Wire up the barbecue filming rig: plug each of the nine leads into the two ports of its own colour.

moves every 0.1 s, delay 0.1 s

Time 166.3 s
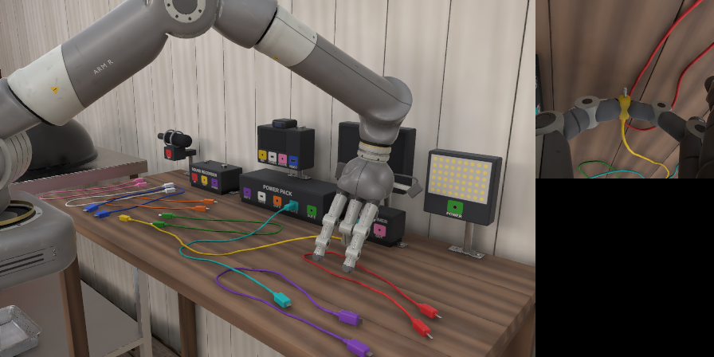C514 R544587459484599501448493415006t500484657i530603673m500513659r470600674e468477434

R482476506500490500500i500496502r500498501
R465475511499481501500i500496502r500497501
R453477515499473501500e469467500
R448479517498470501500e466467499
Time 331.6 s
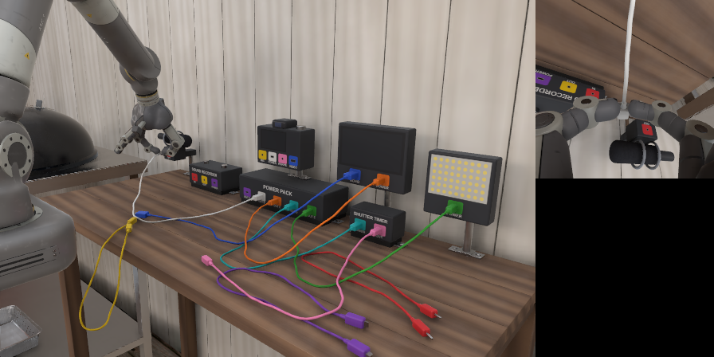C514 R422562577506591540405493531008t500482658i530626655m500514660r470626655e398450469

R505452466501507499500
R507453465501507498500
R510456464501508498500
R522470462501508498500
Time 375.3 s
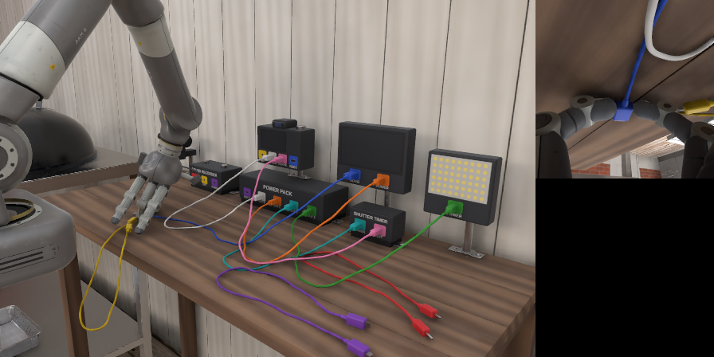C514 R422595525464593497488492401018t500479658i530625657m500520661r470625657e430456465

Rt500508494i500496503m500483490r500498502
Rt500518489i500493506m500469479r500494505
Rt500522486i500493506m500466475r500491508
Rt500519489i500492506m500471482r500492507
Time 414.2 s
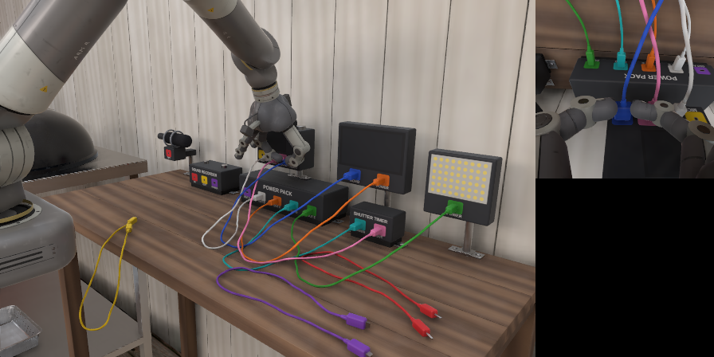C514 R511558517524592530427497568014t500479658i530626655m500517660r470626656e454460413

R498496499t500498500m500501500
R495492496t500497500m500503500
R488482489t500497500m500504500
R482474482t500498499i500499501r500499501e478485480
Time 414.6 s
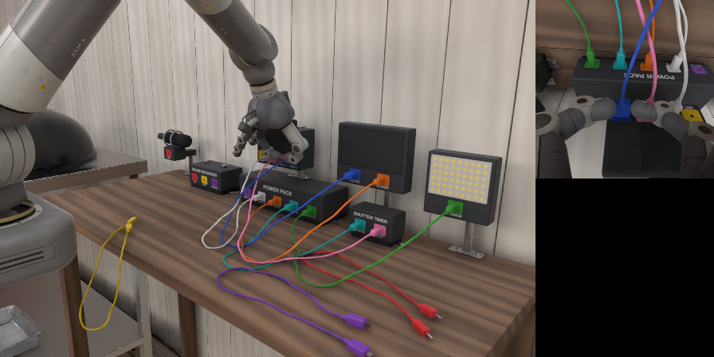C514 R509555516524592530427497568017t500477659i530626655m500518660r470626656e453458412

R483475482t500500499e480488481
R488483487e484491487
R494493494t500501500i500499501e492495494
R498498498e498499499
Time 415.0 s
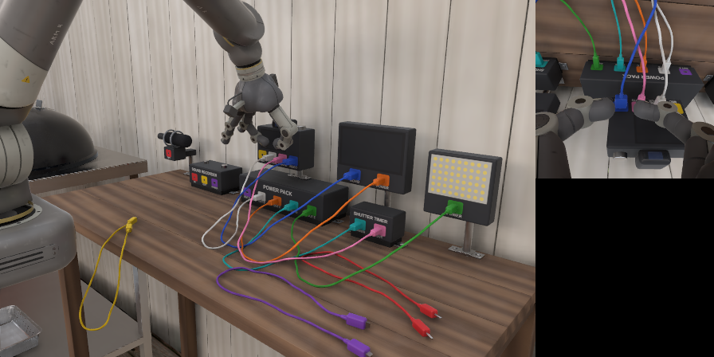C514 R503546509525592530427497568020t500476658i530625656m500520660r470625656e443452405

Re501501500
R500500500500500501500
R500500500
B499500500
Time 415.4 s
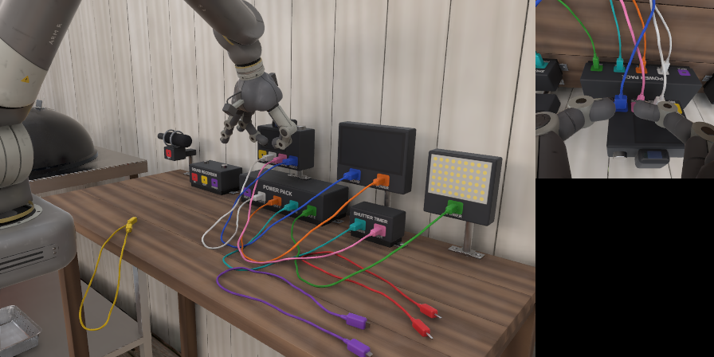C514 R503546509524592530427497568020t500477658i530625657m500520660r470625657e443452404

B490500500
B476500500
B465500500
B464500500
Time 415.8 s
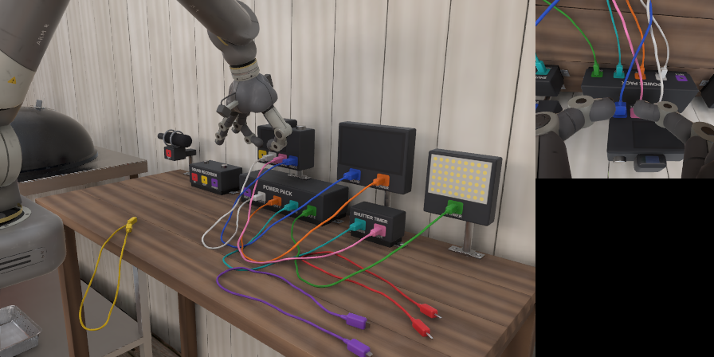C514 R498546504523593530427497568020t500477658i530625657m500520660r470625657e440453401

B473500500
B488500500
hold
hold
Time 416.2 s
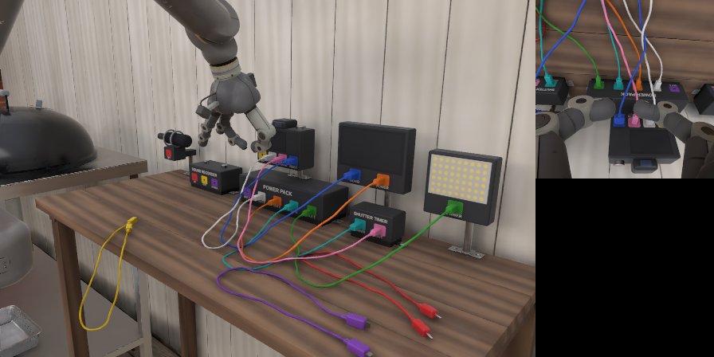C514 R491546497524592530427497568020t500477658i530625657m500520660r470625657e432452392

hold
hold
hold
R498501500500499500500
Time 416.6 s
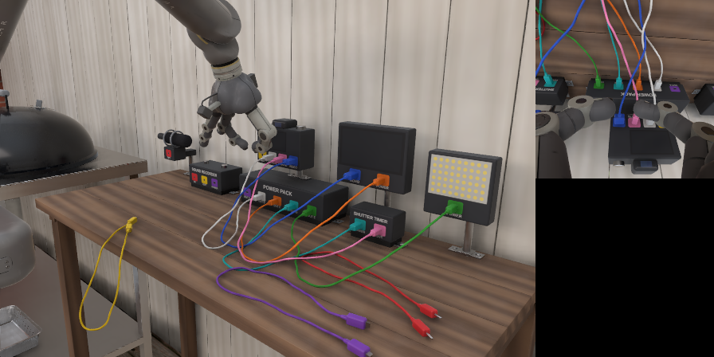C514 R491546497524592530427497568020t500477658i530625657m500520660r470625657e432452393

R488505500500494500500
R476511500500488501500
R463517500500482501500
R455520500500478501500
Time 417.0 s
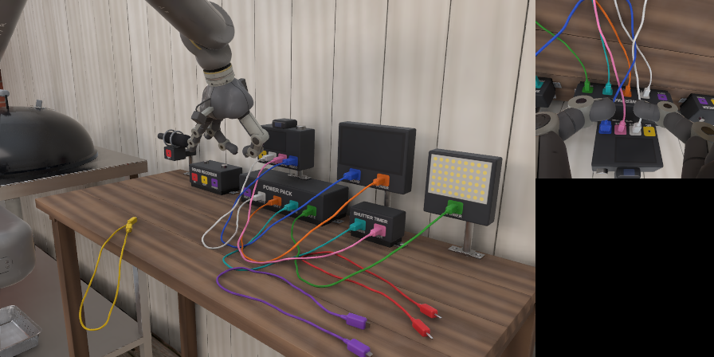C514 R484549497519593532419496558020t500477658i530625657m500520660r470625657e432453390

R451522499500476502500
R450522500500475502500
R451523500500475502500
R450523500500476502500
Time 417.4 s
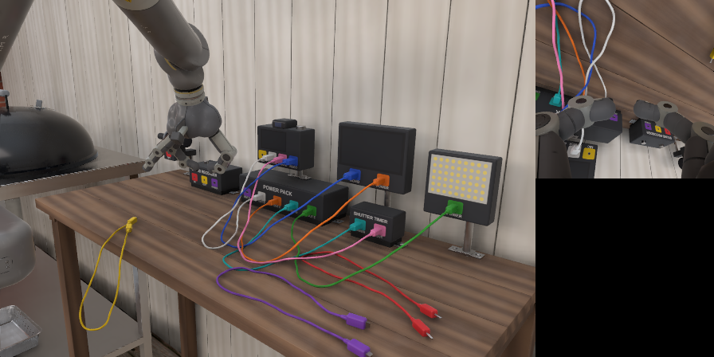C514 R462559498505593537403495524020t500477658i530625657m500520660r470625657e436458383

R450522500500477502500
R451522500499478502500
R451522500499483502500
R451523500499488502500
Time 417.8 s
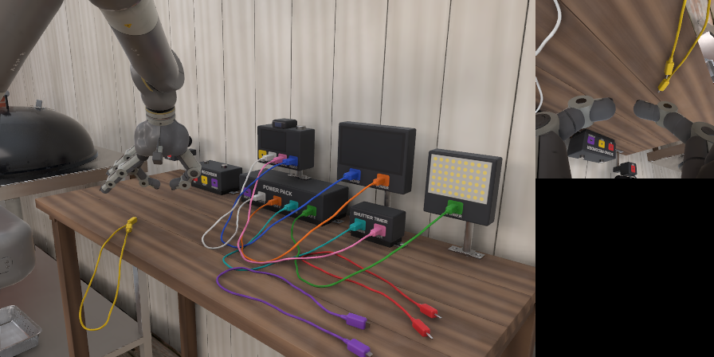C514 R439569498490593535401493490020t500477658i530625657m500520660r470625657e443464383

R452525500500494501500e504498520
R457526500
R473525500
R490522500
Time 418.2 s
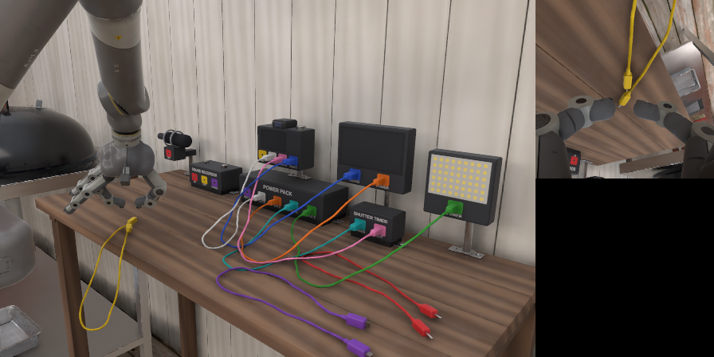C514 R419581498487593534402492482020t500477658i530625657m500520660r470625657e444462392

R499513499
hold
R500500500
hold
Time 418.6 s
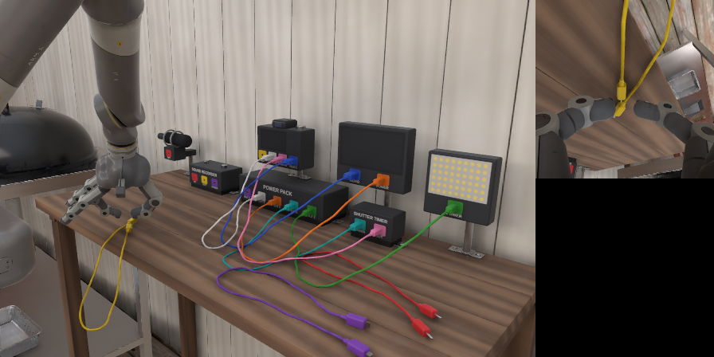C514 R418585498486593534402492482020t500477658i530625657m500520660r470625657e445462397

R500501501500499500500m500499500
R500508501t500502499i500498502m500496498r500498502
R500515502t500501500i500500501m500499500r500499500
R500518503t500501500
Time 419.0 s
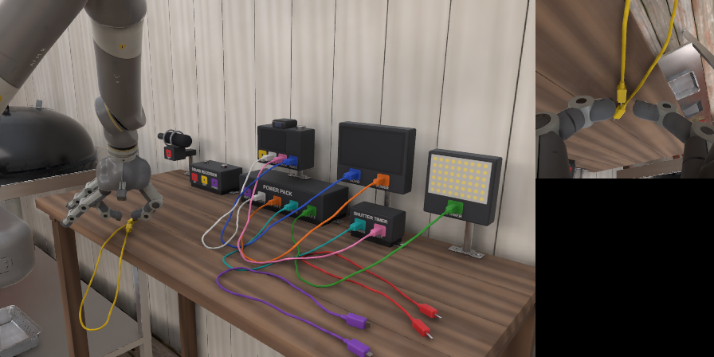C514 R418588498486593534402492482017t500478658i530624657m500518659r470625657e445462399

R500517502r500501499
R500513500r500503497
R500508499r500503497
R500504499r500504496
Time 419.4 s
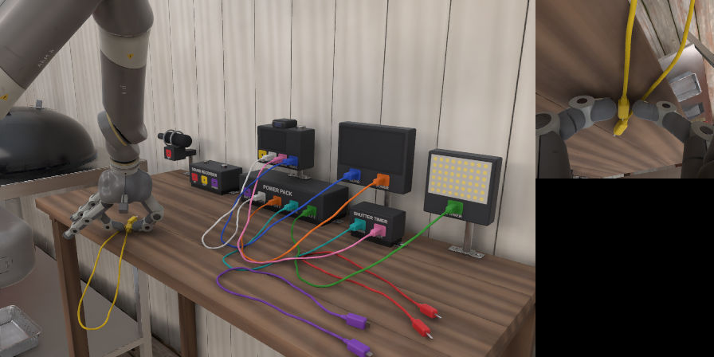C514 R418595499486593534402492481018t500478658i530624657m500519660r470621660e447463405

hold
Rr500505496
Rr500505496
hold
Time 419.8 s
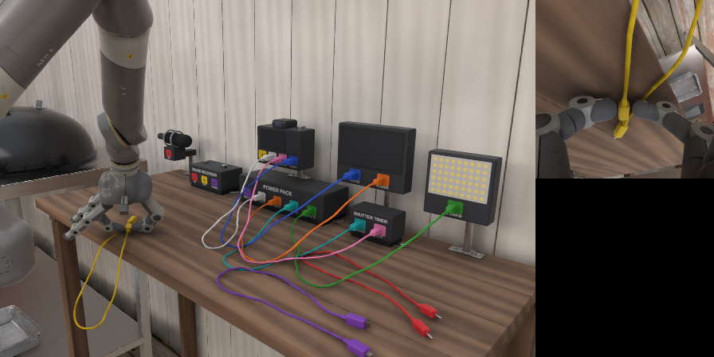C514 R418595499486593534402492481017t500479657i530624657m500519660r470623659e446463406

Rt500500501r500501499
Rt500504501m500496500
Rm500495500
R500501498t500504501m500495500
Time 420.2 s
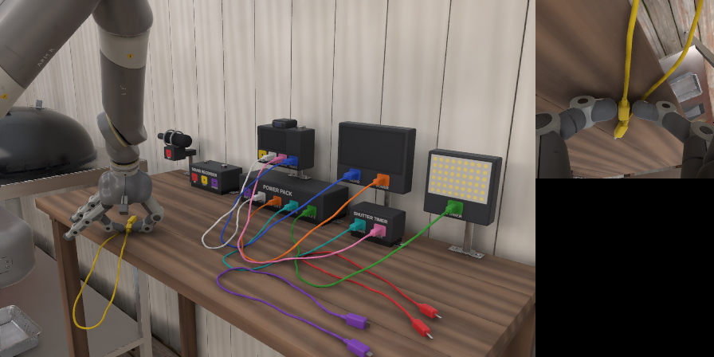C514 R418595499486593534402493481016t500479657i530624657m500519660r470623658e446463406

Rt500504500m500495500
Rt500503498i500499501m500492496r500501499
Rt500513492i500496504m500477485r500498502
Rt500522485i500493506m500465472r500494505
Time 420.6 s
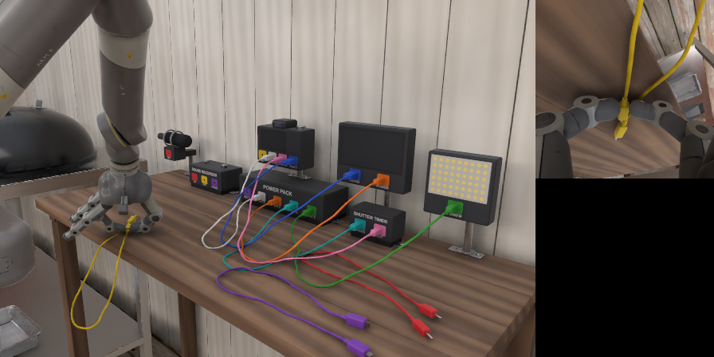C514 R418595499486593534402492481008t500483657i530624657m500515660r470623659e446463406

Rt500524483i500491507m500462469r500491507
Rt500522486i500490507m500466474r500491507
Rt500519488i500492506m500469478r500492505
Rt500517490i500494504m500472482r500494504
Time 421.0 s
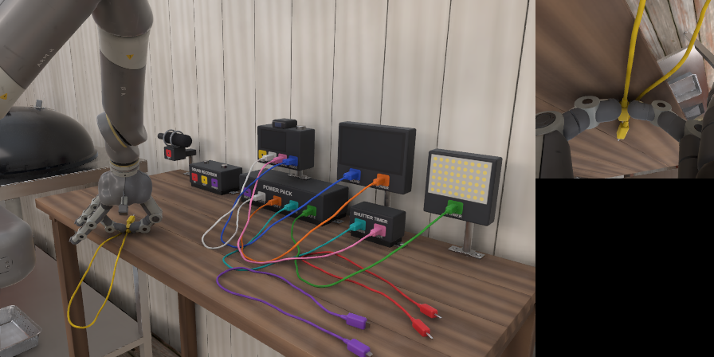C514 R418595499486593534402492482006t500484657i530609670m500513659r470610669e447463406

R500496500t500515491i500498501m500474484
R500490500t500518489i500500499m500471480r500502499
R500482500t500515491i500498501m500475484r500502498
R500477500t500512493i500495503m500479488
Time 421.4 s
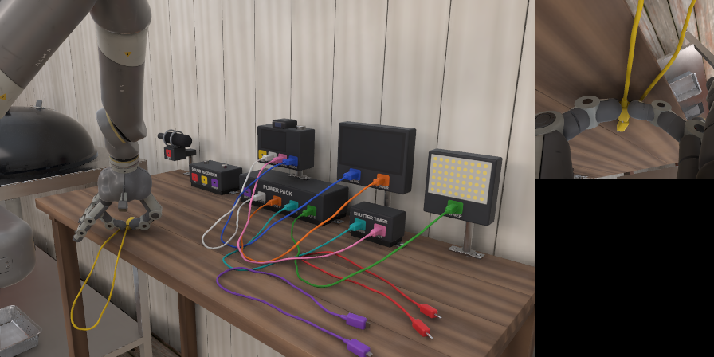C514 R418592498486593534402492482006t500484657i530605672m500513659r470604673e446462404

R500484500t500513493i500494503m500478487r500503498
Rt500516491i500497501m500474484
R500500501i500498501
Rt500513493i500496502m500479488r500504498
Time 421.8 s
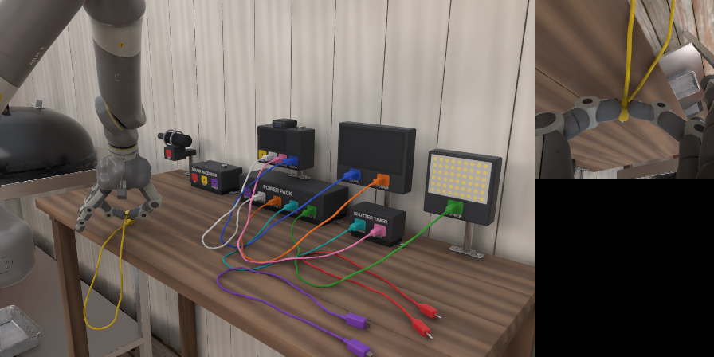C514 R418587499486593534402492482006t500484657i530600674m500513660r470603673e445462399

Rt500512493i500496502m500480488r500503498
Ri500516490r500509493
Ri500524484r500514490
Ri500523484r500517487
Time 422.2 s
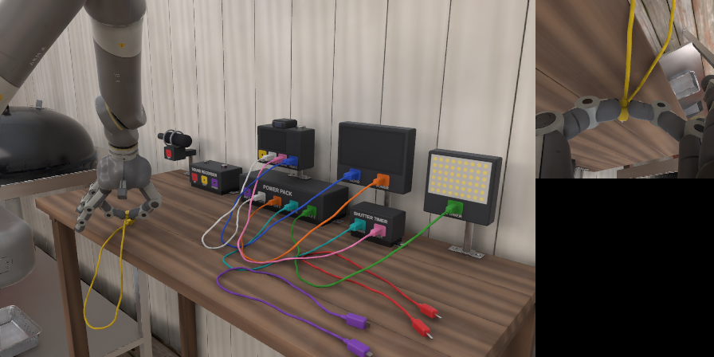C514 R418587499486593534402492482006t500484657i530600674m500513660r470607671e445462399

Ri500516487r500515488
hold
hold
hold
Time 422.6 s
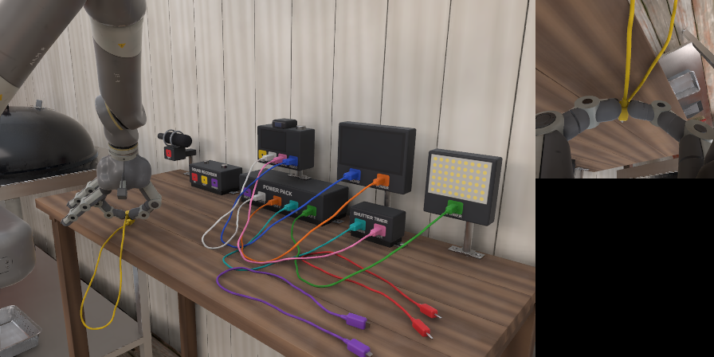C514 R418587499486593534402492482006t500484657i530626656m500513660r470625656e445462399

hold
hold
hold
hold
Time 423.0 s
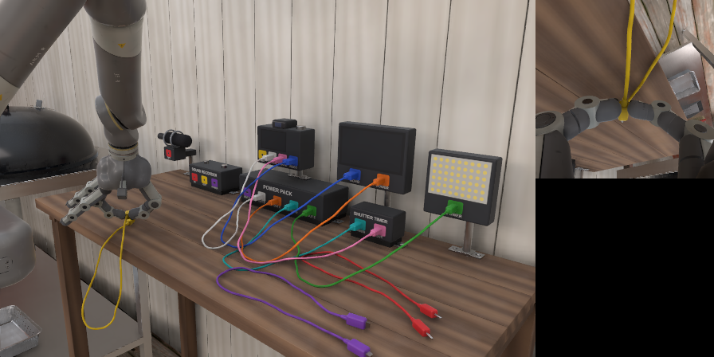C514 R418587499486593534402492482006t500484657i530626655m500513660r470626655e445462399

hold
R506495510500501500500
R512490523500504500500
R517487536500511500500
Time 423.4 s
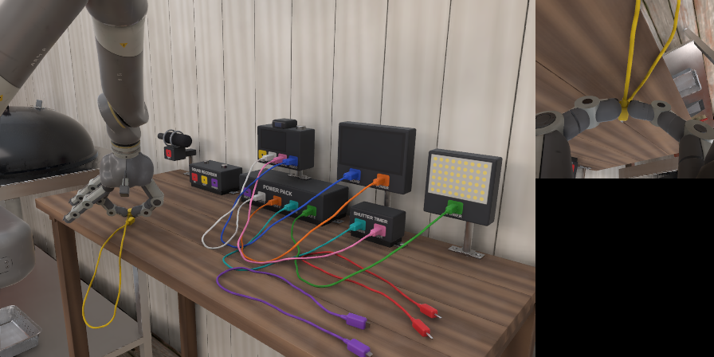C514 R420585502487593534402492483006t500484657i530626655m500513660r470626655e445462399

R521486544500519499500
R521489549500522498500
R519492551500523498500e486492546
R515495551501522498500e490499546
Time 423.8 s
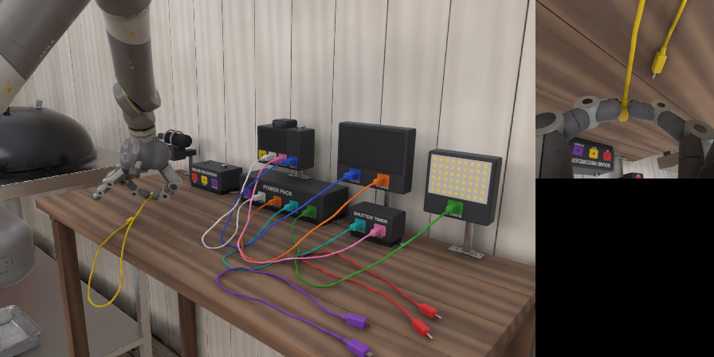C514 R429580521498593536401493511006t500484657i530626655m500513660r470626655e442459414

R511498549501521498500e488502547
R504499548500520498500
R498499548500520498500
R495500548501520498500
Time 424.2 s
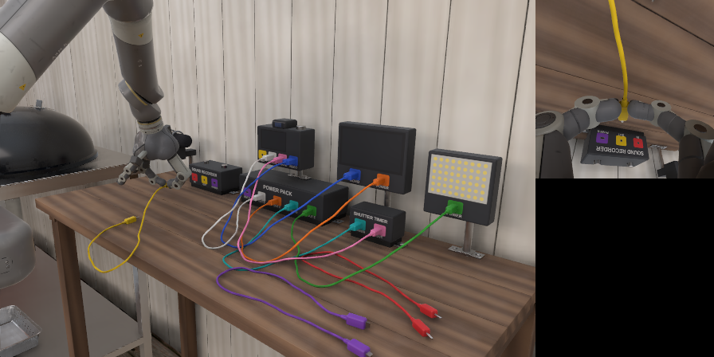C514 R433579543510593534409495542006t500484657i530626655m500513660r470626655e438460435

R494503548501521498500
R498508547500518499500
R509518544500512499500
R519523536500506499500e505532532
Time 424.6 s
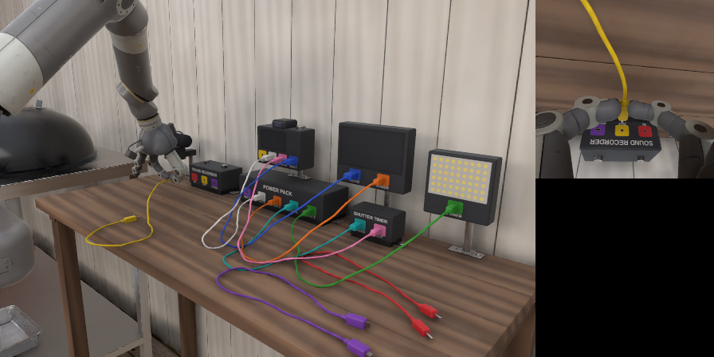C514 R433582565521593529425496566006t500484657i530626655m500513660r470626655e431466457

R520516526501502499500e508526520
R516507516
R508502506
hold
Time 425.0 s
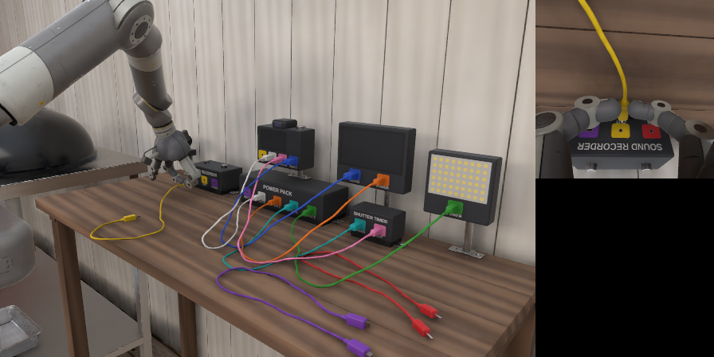C514 R440588575522593529427497568006t500484657i530626655m500513660r470626655e433478467

hold
R500499500
hold
hold
